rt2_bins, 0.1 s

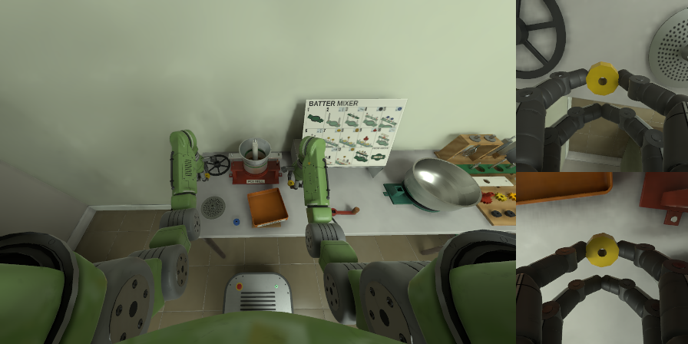R 541 -178 102, 3 7 -100, 99 14 4, 23, tips 19 -19 147, 18 20 147, -18 5 142, -18 -6 142. L 584 270 98, 4 -3 -100, -99 -14 -4, 23, tips 19 20 146, 18 -19 146, -18 -6 142, -18 6 142. Base. Head 0 55. Camera 108 0 809, 58 0 -82, 0 -100 0

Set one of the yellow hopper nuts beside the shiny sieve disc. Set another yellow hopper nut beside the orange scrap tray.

0 123 126 115 123 130 121 238 128 128 128 128 128 128 128 128 128 128 128 128 126 133 115 131 130 121 238 128 128 128 128 128 128 128 128 128 128 128 128 128 128 128 128 128
